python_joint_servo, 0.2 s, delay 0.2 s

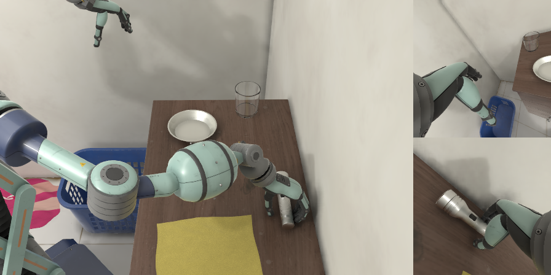R joints 46 76 -53 70 52 -56 45, 517 -716 16, -8 -8 -99, 71 -70 0, 46, tips 15 16 125, 21 77 125, 4 77 125, -12 78 122. L joints 101 15 -83 103 65 -95 86, 529 -39 243, 0 0 -100, -100 0 0, 96, tips 15 12 123, 21 -106 124, 4 -106 125, -13 -107 122. Torso joints 492. Camera -155 -1122 955, 52 53 -67, 71 -71 -1
right.servo_j([0.798, 1.324, -0.918, 1.213, 0.907, -0.972, 0.787])
right.gripper.move(0.046)
right.move_thumb(0.015, 0.016, 0.125)
right.move_index(0.021, 0.077, 0.125)
right.move_middle(0.004, 0.077, 0.125)
right.move_ring(-0.012, 0.078, 0.122)
left.servo_j([1.761, 0.260, -1.453, 1.802, 1.127, -1.662, 1.496])
left.gripper.move(0.096)
left.move_thumb(0.015, 0.012, 0.123)
left.move_index(0.021, -0.106, 0.124)
left.move_middle(0.004, -0.106, 0.125)
left.move_ring(-0.013, -0.107, 0.122)
torso.move(0.492)

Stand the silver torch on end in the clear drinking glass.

right.servo_j([0.817, 1.301, -0.914, 1.179, 0.905, -0.979, 0.760])
right.gripper.move(0.039)
right.move_thumb(0.015, 0.021, 0.125)
right.move_index(0.021, 0.073, 0.125)
right.move_middle(0.004, 0.073, 0.125)
right.move_ring(-0.012, 0.073, 0.122)
left.servo_j([1.761, 0.260, -1.454, 1.801, 1.126, -1.661, 1.495])
